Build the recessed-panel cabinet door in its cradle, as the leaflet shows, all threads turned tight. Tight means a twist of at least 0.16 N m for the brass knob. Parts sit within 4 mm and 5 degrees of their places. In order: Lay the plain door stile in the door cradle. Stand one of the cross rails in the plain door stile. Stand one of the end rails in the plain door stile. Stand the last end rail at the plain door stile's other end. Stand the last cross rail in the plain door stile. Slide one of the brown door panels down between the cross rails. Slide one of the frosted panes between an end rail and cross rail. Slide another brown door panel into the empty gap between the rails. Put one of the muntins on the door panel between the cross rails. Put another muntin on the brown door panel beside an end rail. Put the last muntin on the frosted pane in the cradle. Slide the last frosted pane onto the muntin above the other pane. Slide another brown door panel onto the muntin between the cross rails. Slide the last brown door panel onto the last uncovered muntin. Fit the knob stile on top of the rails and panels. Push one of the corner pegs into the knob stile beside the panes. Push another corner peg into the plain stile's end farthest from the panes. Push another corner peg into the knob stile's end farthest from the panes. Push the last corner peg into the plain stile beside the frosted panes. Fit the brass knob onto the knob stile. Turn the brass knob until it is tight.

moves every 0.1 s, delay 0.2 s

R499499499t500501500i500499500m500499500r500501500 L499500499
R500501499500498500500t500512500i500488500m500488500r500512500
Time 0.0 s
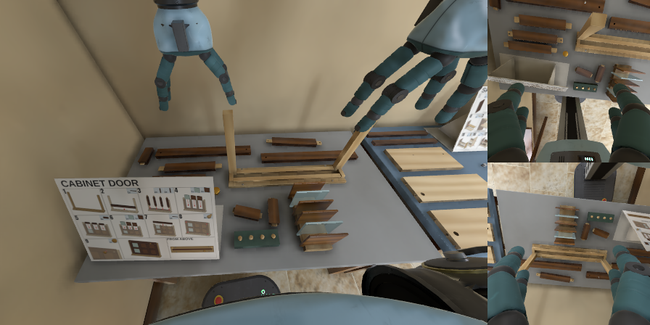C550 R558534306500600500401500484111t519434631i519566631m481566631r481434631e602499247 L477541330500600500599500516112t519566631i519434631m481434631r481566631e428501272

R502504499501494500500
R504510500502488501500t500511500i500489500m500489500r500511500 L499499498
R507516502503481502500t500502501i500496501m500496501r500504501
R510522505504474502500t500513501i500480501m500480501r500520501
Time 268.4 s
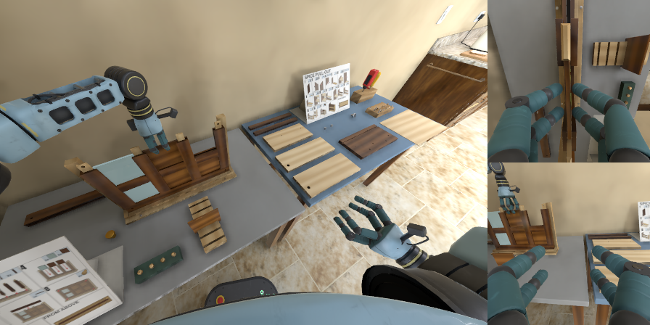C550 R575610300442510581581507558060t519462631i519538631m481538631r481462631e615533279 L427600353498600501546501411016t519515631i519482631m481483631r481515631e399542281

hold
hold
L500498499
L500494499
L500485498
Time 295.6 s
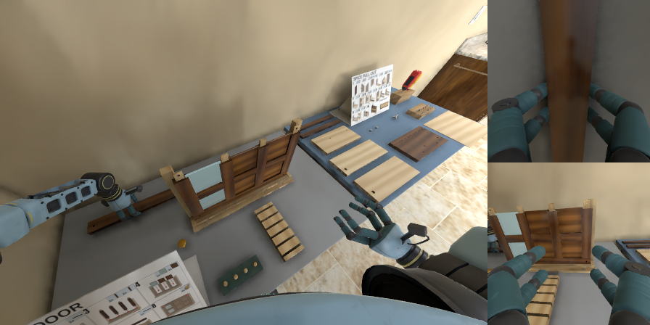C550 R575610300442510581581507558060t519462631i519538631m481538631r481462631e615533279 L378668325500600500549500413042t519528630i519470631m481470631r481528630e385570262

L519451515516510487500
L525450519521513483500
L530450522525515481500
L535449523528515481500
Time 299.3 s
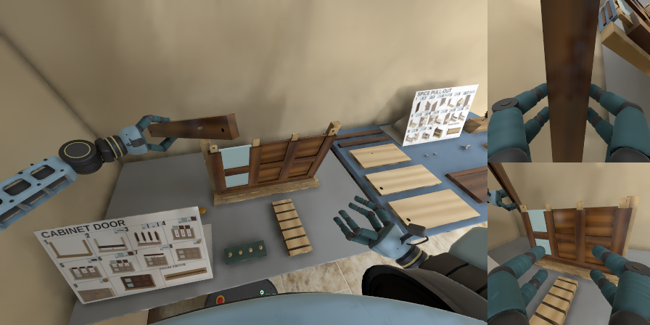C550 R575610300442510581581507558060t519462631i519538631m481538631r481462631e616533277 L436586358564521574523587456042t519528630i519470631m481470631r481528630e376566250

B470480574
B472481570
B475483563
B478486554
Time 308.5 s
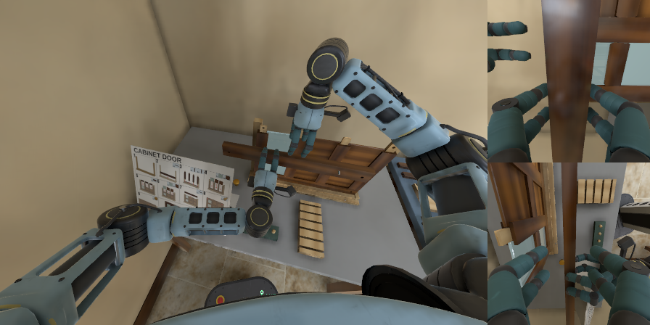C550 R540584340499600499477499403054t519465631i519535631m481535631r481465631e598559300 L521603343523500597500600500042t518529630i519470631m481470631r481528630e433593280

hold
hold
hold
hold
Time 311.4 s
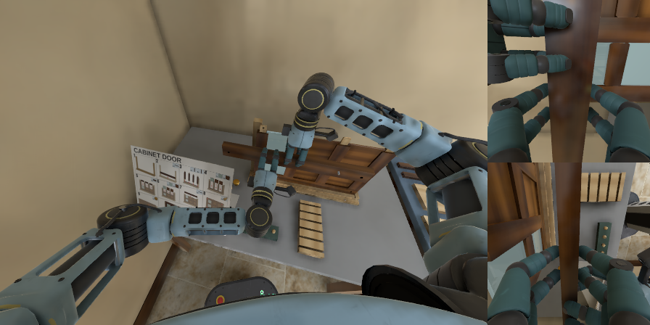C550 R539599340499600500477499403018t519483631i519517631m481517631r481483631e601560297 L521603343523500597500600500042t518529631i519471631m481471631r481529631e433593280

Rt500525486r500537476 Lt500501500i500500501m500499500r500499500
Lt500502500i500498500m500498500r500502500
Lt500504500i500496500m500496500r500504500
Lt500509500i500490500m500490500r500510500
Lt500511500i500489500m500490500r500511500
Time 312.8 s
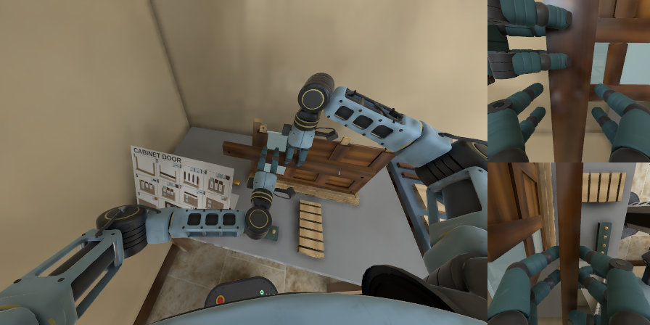C550 R540600340499600500477499403015t519485630i519516631m481516631r481485630e601560297 L521603341523500597500600500066t518541631i519459631m481459631r481541631e432594280

R501461505501500500500 L468494459e469502490
R506452507e496474506 L468494464
R513448510e500464502 L472495473e481498494
R526455515e505462496 L480496484e482498494
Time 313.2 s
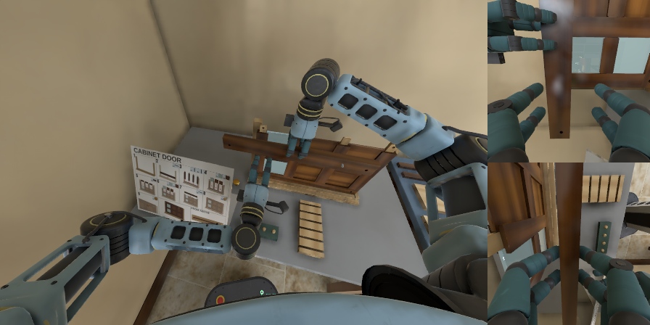C550 R540591343499600500477500403015t519485630i519516631m481516631r481485630e600558299 L512601328524500597500600500066t518541631i519459631m481459631r481541631e425595277

R540466520500500499500t499524487e508472492 L489497492
R550480525
R556492528
R553500528
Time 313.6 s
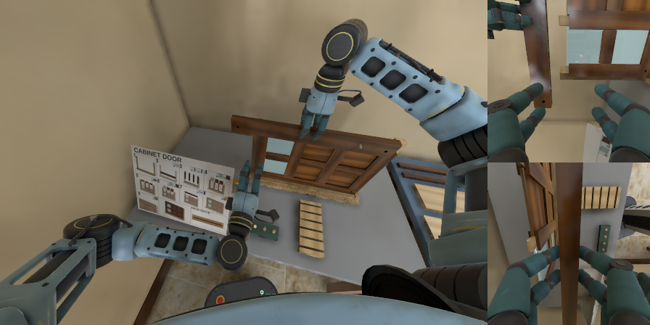C550 R550577349499600500477500403015t519485630i519516631m481516631r481485630e602547298 L506600323523500597500600500066t518541631i519459631m481459631r481541631e418594275

R544505524
R530507517
R516507511
R507506506
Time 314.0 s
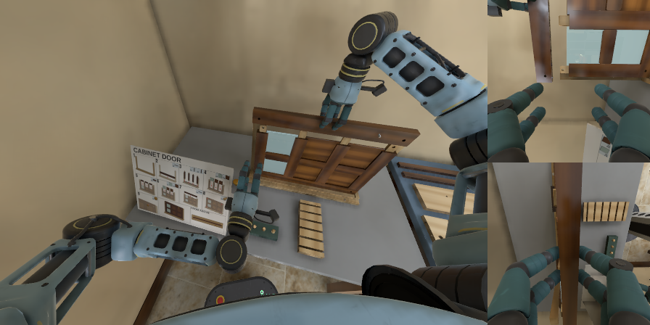C550 R567577358499600499477499403015t518485630i519516631m481516631r481485630e604546295 L506600323523500597500600500066t518541631i519459631m481459631r481541631e417595274

hold
hold
hold
hold
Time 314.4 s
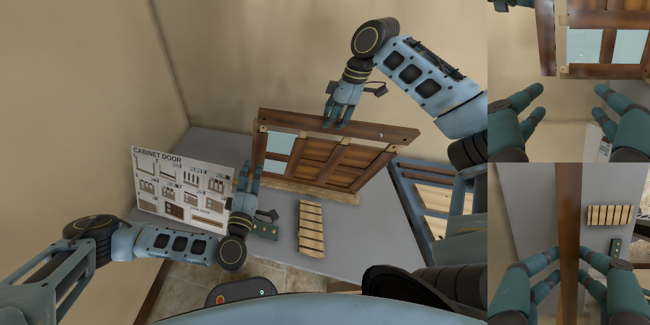C550 R570579361499600500477500403015t518485630i519516631m481516631r481485630e604547295 L506600323523500597500600500066t518541631i519459631m481459631r481541631e417595274

hold
R499500499
R499502500499500500500
R499504500
R499505500
R499506499
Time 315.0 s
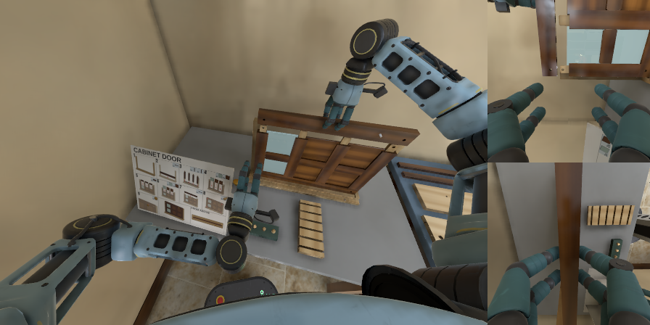C550 R570580361499600499477499403015t518485630i519516631m481516631r481485630e604547296 L506600323523500597500600500066t518541631i519459631m481459631r481541631e417595274

R499506498
R499506498
R499505498
R499505498
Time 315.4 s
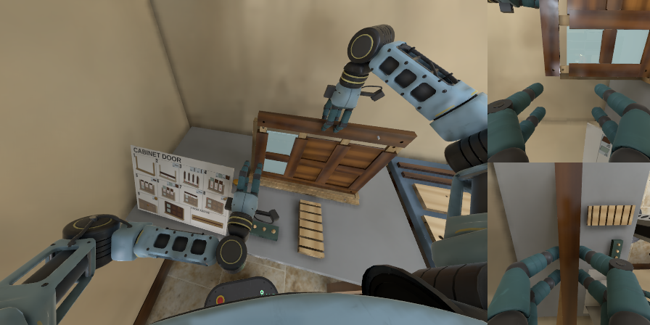C550 R570583361499600499477499403015t518485630i519516631m481516631r481485630e604548296 L506600323523500597500600500066t518541631i519459631m481459631r481541631e417595274

R499505498
R499506499
R499506499
R499506498
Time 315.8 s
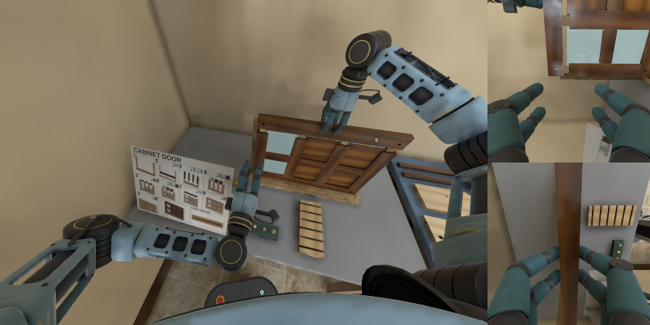C550 R570585361499600499477499403015t518485630i519516631m481516631r481485630e605548295 L506600323523500597500600500066t518541631i519459631m481459631r481541631e417595274

R499505498
R499505498
R499505498
R499505498
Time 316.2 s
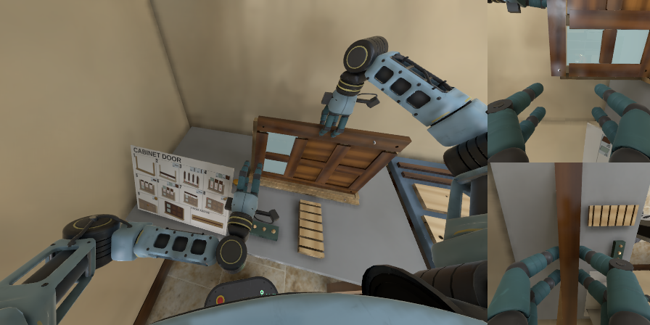C550 R570588361499600499477499403015t518485630i519516631m481516631r481485630e605549295 L506600323523500597500600500066t518541631i519459631m481459631r481541631e417595274

R499506499
R499504499
hold
R499501498
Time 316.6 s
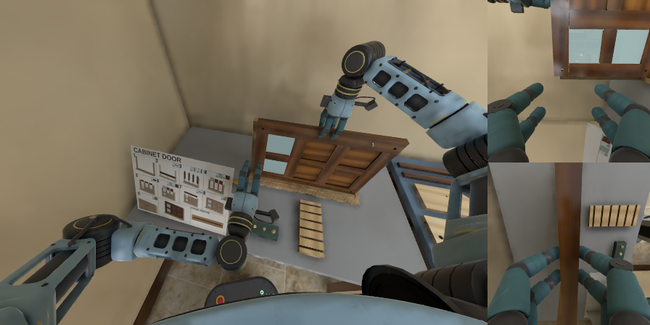C550 R570590361499600499477499403015t518485630i519516630m481516631r481485630e605550295 L506600323523500597500600500066t518541631i519459631m481459631r481541631e417595274

hold
hold
R499499499
hold
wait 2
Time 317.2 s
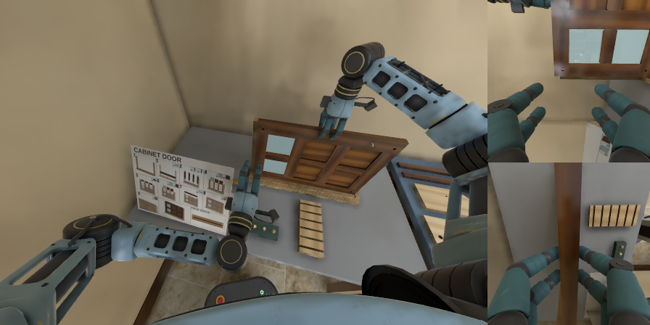C550 R570590361499600499477499403015t518485630i519516630m481516631r481485630e605550295 L506600323523500597500600500066t518541631i519459631m481459631r481541631e417595275

R499498498
Rt500524488i499462474
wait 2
Rt500523489i499463476m499463476r499535477 L498500498
R499499499t500511495i500480491m500480491r500519491 L492500497
Rt500499500i500501500m500501500r500499500 L484500496
R499496499t500498500i500502500m500502500r500498500 L470502495
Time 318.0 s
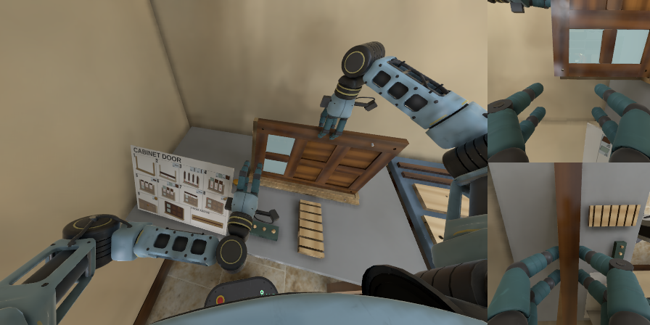C550 R570590361499600499477499403015t519485630i519516630m481516631r481485630e605550295 L506600323523500597500600500066t518541631i519459631m481459631r481541631e417595274

R498492498t500496500i500504500m500504500r500496500 L457504493
R497483497t500492500i500508500m500509500r500492500 L443507491e447481476
R494474494501498500500t500491501i500509500m500509500r500491500 L434510489e441474468
R488469488502495501500t500494501i500506500m500506500r500494500 L429514488e440470460
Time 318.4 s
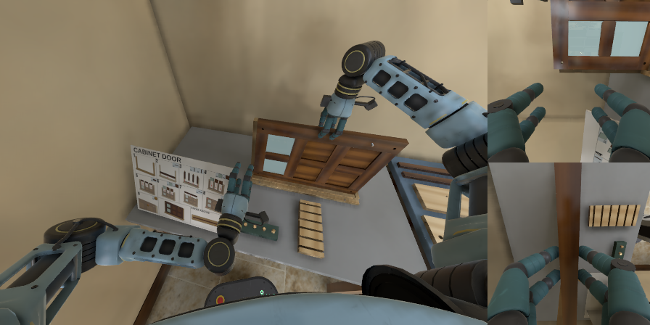C550 R570589361499600499477499403021t519482630i519519631m481519631r481482631e605550295 L498601322523500597500600500066t518541631i519459631m481459631r481541631e409593271

R480470480504492502500 L427517488e444468453
R471483470505487502500 L427522488e451467449
R463499463505484502500 L428525488e460467448
R459518461504481502500 L430529488e469469451
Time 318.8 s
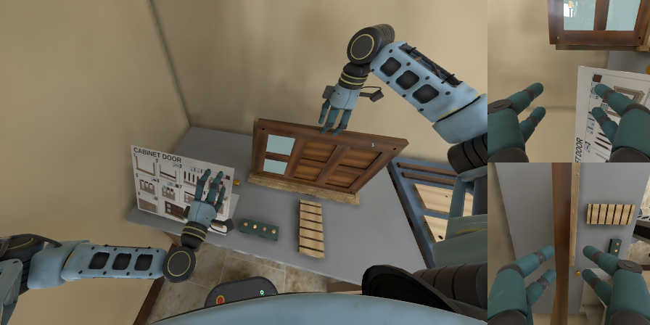C550 R567580358498600501481501402036t519474631i519526631m481527631r481474631e606548295 L475605318524500597500600500066t518541631i519459631m481459631r481541631e389583259

R457534462501480501500 L431532489e478474456
R458547465499479500500 L433535489e485479464
R459555468498479498500 L435537490
R461559469497479498500 L442535491
